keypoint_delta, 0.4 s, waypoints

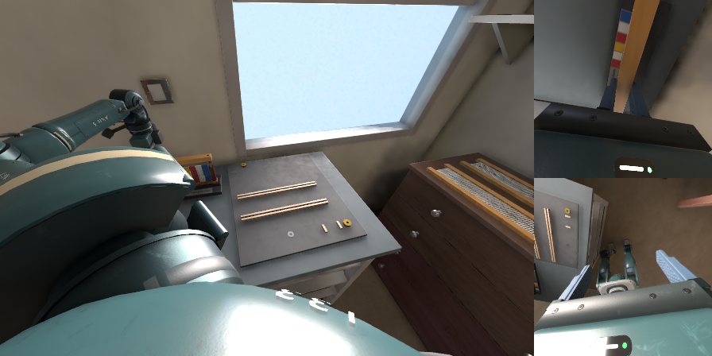R 363 81 56, 0 100 0, 68 0 -73, 110. L -388 382 507, 0 100 -1, -23 1 97, 22. Base. Head 47 42. Camera 554, 0 67 74, 100 0 0

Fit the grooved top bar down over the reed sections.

R500500500 L498505517502499478492500521 B500500500
